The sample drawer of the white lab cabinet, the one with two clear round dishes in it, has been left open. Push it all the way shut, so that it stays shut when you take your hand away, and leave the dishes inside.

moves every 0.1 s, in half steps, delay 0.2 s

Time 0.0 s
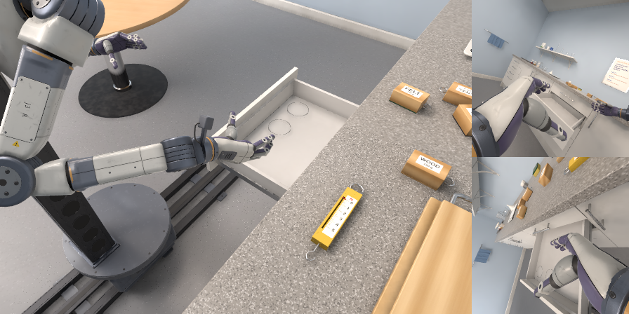C548 R512645405536514592584539462096t515488623i521606624m504606625r487607622l472604602e395623348 L409648500567520428428541444096t515512623i521394624m504394625r487393622l472396602e284628505

hold
B501500498
B504500492
B508500483
B512500474
B516500466
B520501457
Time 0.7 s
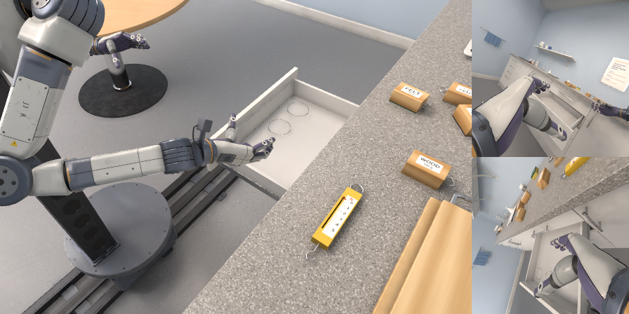C548 R513645401540514591582539458096t515488623i521606624m504606625r487607622l472604602e393623349 L414648500563520425425541447096t515512623i521394624m504394625r487393622l472396602e289628511

B524502450
B528503443
B531505438
B534507432
B537509426
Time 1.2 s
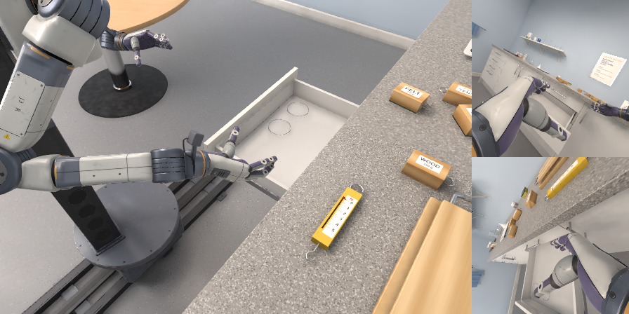C548 R513645385556514582573539443096t515488623i521606624m504606625r487607622l472604602e386623357 L435648501548520415417541462096t515512623i521394624m504394625r487393622l472396602e314628535

B540511422
B541514420
B541518418
B540521417
B540523416
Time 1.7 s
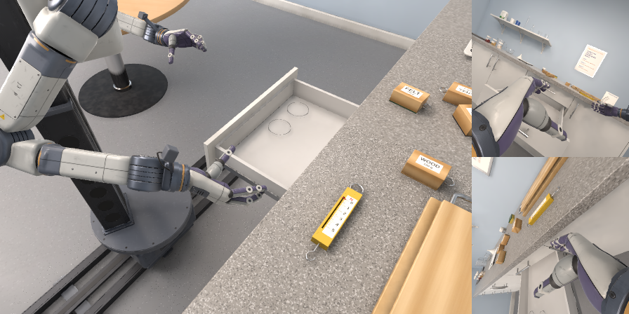C548 R506645367577514562554539425096t515488623i521606624m504606625r487607622l472604602e375623376 L464648500522520404409541488096t515512623i521394624m504394625r487393622l472396602e358628567

B538525416
B536527417
B533528418
B529529423
B525528427
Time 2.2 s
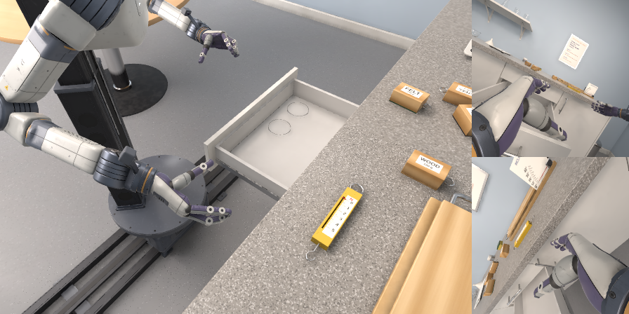C548 R488645356592514536528539412096t515488623i521606624m504606625r487607622l472604602e367623404 L489648496492520402410541516096t515512623i521394624m504394625r487393622l472396602e408628592

B522527432
B519526437
B515523444
B512520450
B510518457
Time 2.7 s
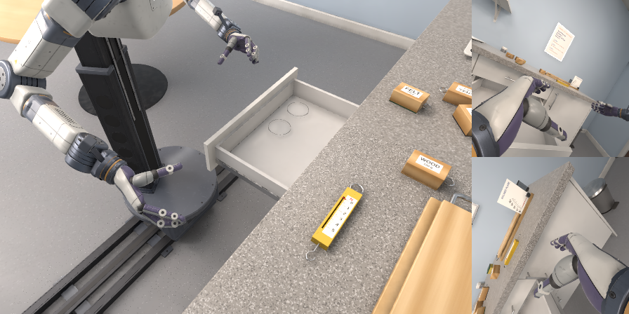C548 R468645354598514512506539408096t515488623i521606624m504606625r487607622l472604602e362623430 L502648490468519407417541537096t515512623i521394624m504394625r487393622l472396602e448628602

B507515465
B505511474
B503507482
B501504491
hold
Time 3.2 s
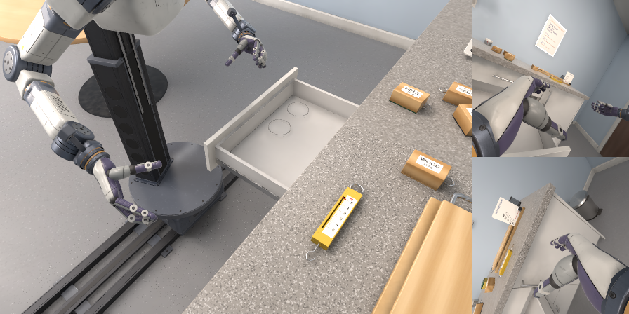C548 R456645356599514500495539408096t515488623i521606624m504606625r487607622l472604602e360623444 L507648486457520412422541547096t515512623i521394624m504394625r487393622l472396602e466628605

hold
hold
hold
hold
hold
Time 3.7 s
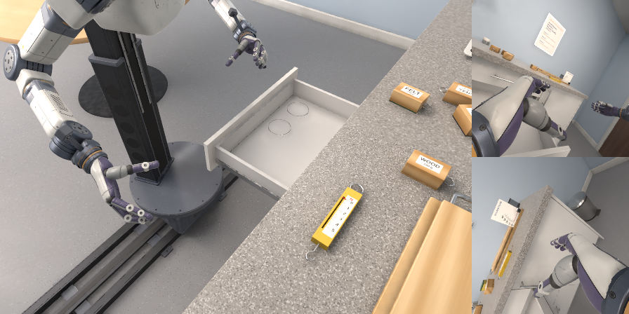C548 R455645356599514500495539408096t515488623i521606624m504606625r487607622l472604602e360623444 L507648486457520412422541547096t515512623i521394624m504394625r487393622l472396602e467628605

R500508500e500508500 L500508500e500508500
R500524500e500522500 L500522500e500522500
R500540500e500538500 L500538500e500538500
R500550500e500546500 L500550500e499548499
R500556500e501548499 L500556500e499550496
R500552500e500544500 L500552500e500548497
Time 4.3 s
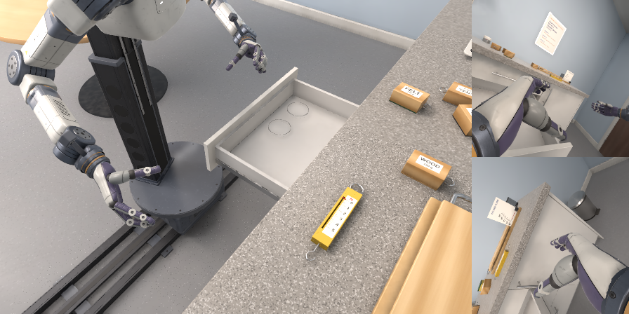C548 R455652356599514500494539408096t515488623i521606624m504606625r487607622l472604602e360629444 L507655486457520412422541547096t515512623i521394624m504394625r487393622l472396602e466635604

R500544500e500542500 L500544500e500544500
R500542500e500542500 L500544500e500544500
R500542500e500544500 L500544500e500544500
R500542500e500544500 L500544500e500544500
R500542500e500544500 L500542500e500544500
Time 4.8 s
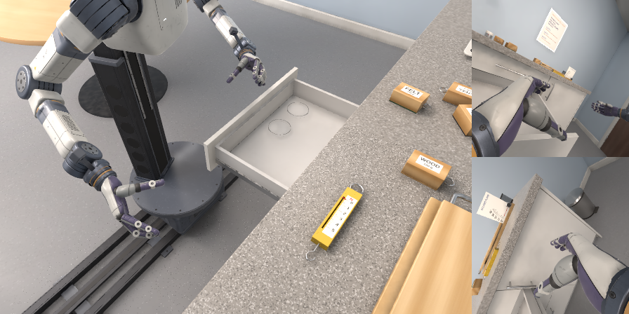C548 R455665356599514500495539408096t515488623i521606624m504606625r487607622l472604602e360641444 L507668486457520412422541547096t515512623i521394624m504394625r487393622l472396602e466647604

R500544500e500544500 L500544500e500544500
R500540500e500544500 L500540500e501542501
R500528500e499540501 L500528500e503536506
R500514500e499524501 L500514500
Re500508500
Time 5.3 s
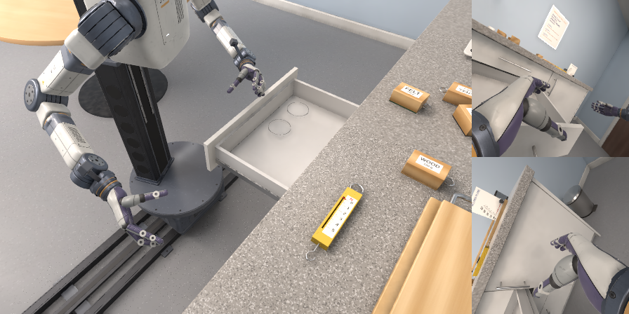C548 R456675356599514500495539408096t515488623i521606624m504606625r487607622l472604602e360652444 L507678486457520412422541547096t515512623i521394624m504394625r487393622l472396602e466657604

hold
hold
hold
L496500507503496497500
L490500515507492493500
L485500525510488488500
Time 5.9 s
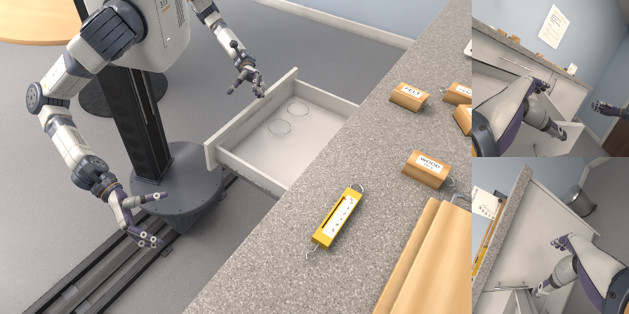C548 R456675356599514500494539408096t515488623i521606624m504606625r487607622l472604602e360653445 L506678486458520412422541547096t515512623i521394624m504394625r487393622l472396602e466658605

L481502532512486486500
L476508542516480482500
L474512549519478479500
L473518550520476478500
L477524546520476478500
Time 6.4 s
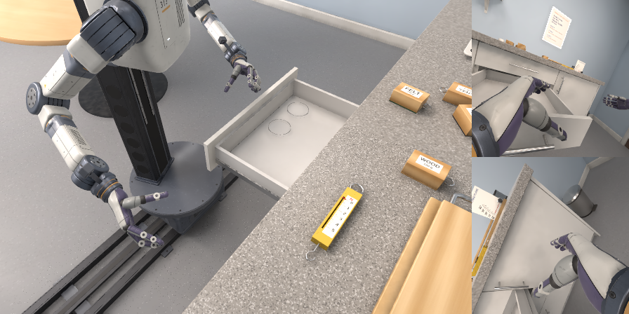C548 R456675356599514500495539408096t515488623i521606624m504606625r487607622l472604602e360653444 L502680496475537410421546541096t515512623i521394624m504394625r487393622l472396602e452650612

L480534543522474477500
L486538538522474477500
L491544531520474478500
L494548525520476478500
L498554518522476477500
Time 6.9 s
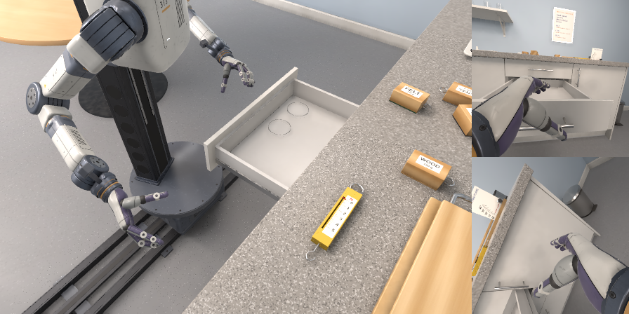C548 R455675356599514500495539408096t515488623i521606624m504606625r487607622l472604602e360653444 L499689506504555417423555533096t515512623i521394624m504394625r487393622l472396602e426646607

L504554510522476477500
L508556503522474477500
L510554499520476478500e434530392
L510548496515484486500
L511540495509490492500
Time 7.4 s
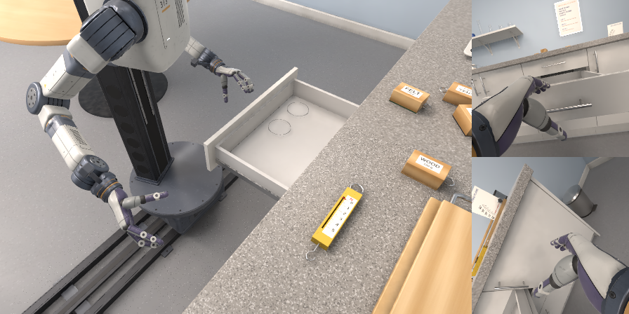C548 R455675356599514500494539408096t515488623i521606624m504606625r487607622l472604602e360653445 L501703510534566433429565528096t515512623i521394624m504394625r487393622l472396602e406652585

L513532496
L509522497
L504510499
hold
hold
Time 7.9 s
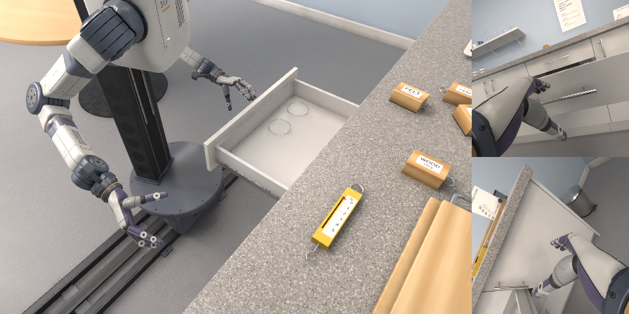C548 R456675356599514500494539408096t515488623i521606624m504606625r487607622l472604602e360653445 L503710509539567437430566527096t515512623i521394624m504394625r487393622l472396602e405656577

L509500492
L519502485501500499500
L529502478502500496500
L535502476502500496500
L542502469503500494500
L548502463503500494500
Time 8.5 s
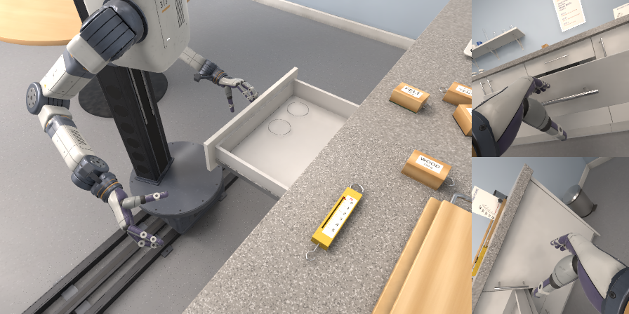C548 R456675356599514500495539408096t515488623i521606624m504606625r487607622l472604602e360653444 L508711506540567437431567528096t515512623i521394624m504394625r487393622l472396602e409660576

L559502455503500494500
R501502499 L567502451504500493500m500497500
L571504447506500492500m500496500
L574504444504498493500
L575502443504498493500
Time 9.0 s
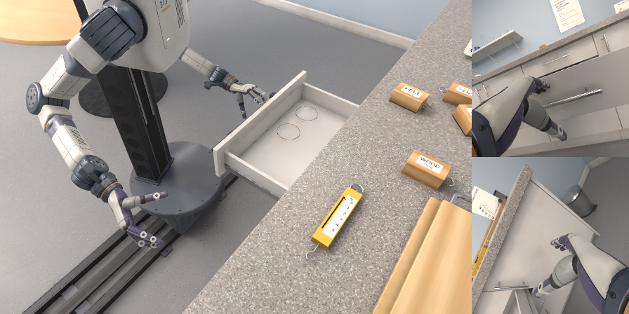C548 R455675356599514500494539408096t515488623i521606624m504606625r487607622l472604602e360653444 L521711495544566439435570530096t515512623i521395624m504396626r488394622l472396602e422670572

L575502443506500492500m499495499
L574504444506500492500m499494499
L575504443503500492500
L574502444504500493500m499493499e565524444
L574502444506500492500e566520441
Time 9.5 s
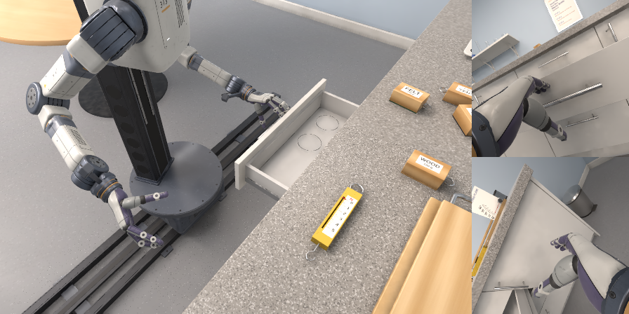C548 R455675356599514500494539408096t515488623i521606624m504606625r487607622l472604602e360653444 L540712481549565442441574532096t515512623i521394624m504396626r487393622l472396602e440680561

L577502444506498492500m499493499
L577502444503498492500m499492499
L577502444504500493500
L575502443506500492500m499492498
L575502443506500492500m499492498e575494440
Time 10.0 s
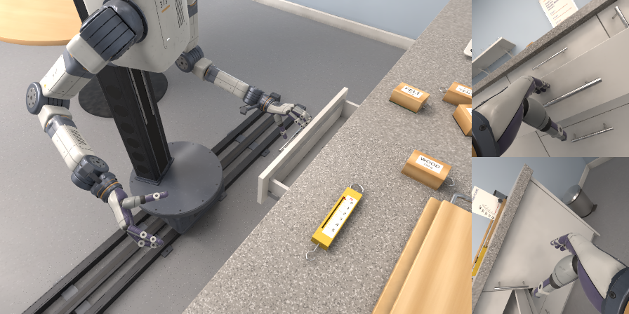C548 R455675356599514500494539408096t515488623i521606624m504606625r487607622l472604602e360653444 L559713467554563444446577534096t515512623i521394624m504395626r487393622l472396602e457683545

L573502443503500492500e577490444
L570502448504500493500e576486453
L564502451504498493500m500493499e571482453
L556502458504498493500e564478457
L549502462503500494500
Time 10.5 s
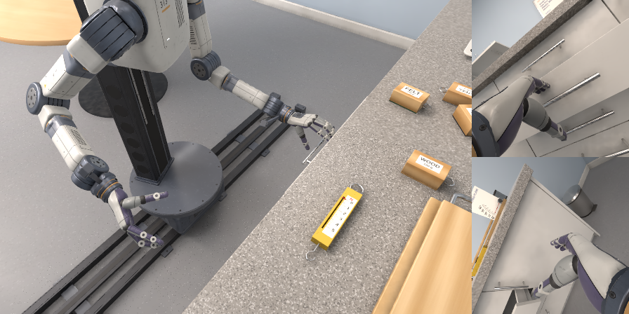C548 R455675356599514500494539408096t515488623i521606624m504606625r487607622l472604602e360653444 L578713453559561447452579538096t515512623i521394624m503393625r487393622l472396602e476680530

L543502467504500496500
L539500472503500497500m500496499e549476470
L532502476503500497500e543478479
L526502481503500497500m501497500e539478483
L520502484e530482483
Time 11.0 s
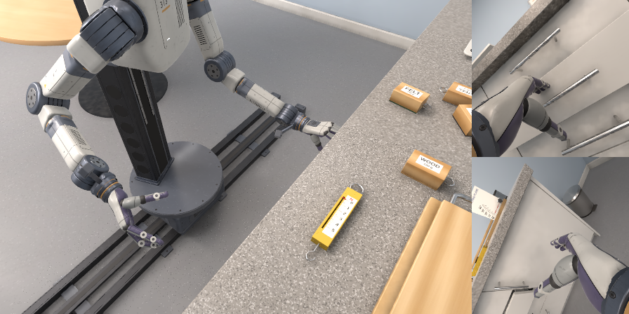C548 R455675356599514500494539408096t515488623i521606624m504606625r487607622l472604602e360653444 L590714445562559449455580539096t515512623i521394624m503392625r487393622l472396602e488674522

L517500486501500499500m501498500e526484487
L513502491m501500500e522488491
L510500493501500499500m500504500e516490493
L506502495e513492496
L504500496m499503501
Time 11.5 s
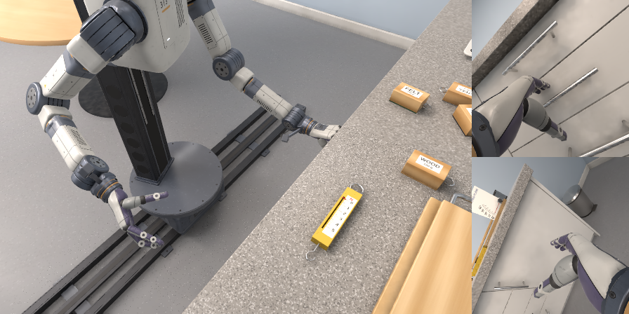C548 R455675356599514500494539408096t515488623i521606624m504606625r487607622l472604602e360653444 L594714441563559449457581540096t515512623i521394624m505390625r487393622l472396602e495671518

hold
hold
hold
L491504511500500503500
L475502523500500506500e469528543
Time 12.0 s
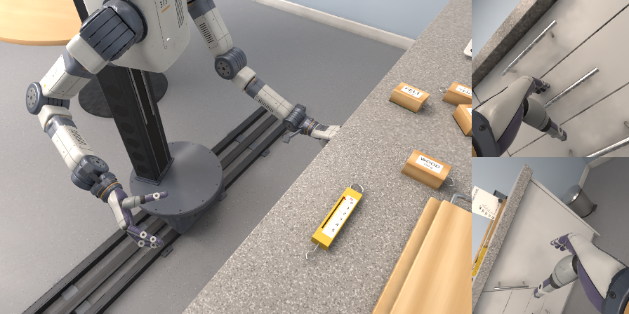C548 R455675356599514500495539408096t515488623i521606624m504606625r487607622l472604602e360653444 L595713441564558449458581540096t515512623i521394624m504394626r487393622l472396602e496670518

L453498541497500508500e450542572
L438490550495500510500e436544587
L430486554494500511500e431540584
L430480552494502511500e432530580
L436476552493502510500
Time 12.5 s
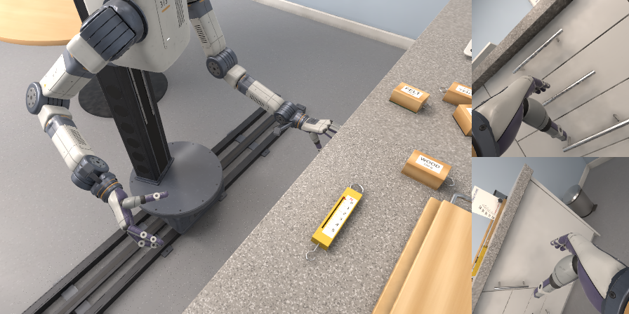C548 R455675356599514500495539408096t515488623i521606624m504606625r487607622l472604602e360653444 L583712451559562448452579538096t515512623i521394624m504394626r487393622l472396602e483679535

L438470550494500508500
L449472542496500507500
L464476529497500506500
L483486514
hold
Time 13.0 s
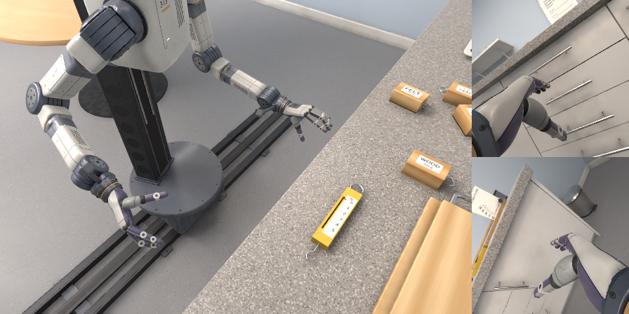C548 R455675356599514500495539408096t515488623i521606624m504606625r487607622l472604602e360653444 L569706462555563445446577535096t515512623i521394624m504394626r487393622l472396602e469682550

hold
hold
hold
hold
hold
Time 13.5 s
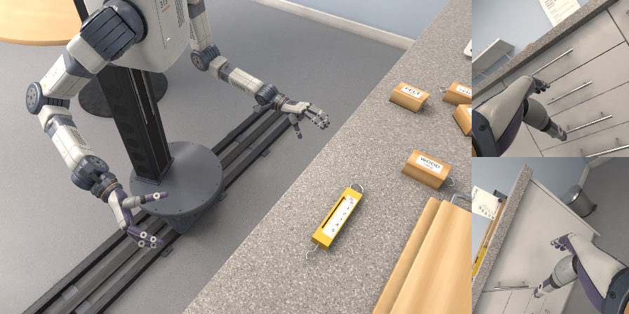C548 R455675356599514500495539408096t515488623i521606624m504606625r487607622l472604602e360653444 L568705462554563445446577535096t515512623i521394624m504394626r487393622l472396602e468682551

hold
hold
hold
hold
hold
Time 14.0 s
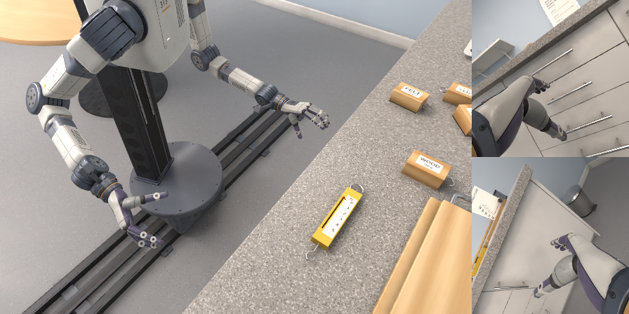C548 R455675356599514500495539408096t515488623i521606624m504606625r487607622l472604602e360653444 L568705462554563445446577535096t515512623i521394624m504394626r487393622l472396602e468682551

done
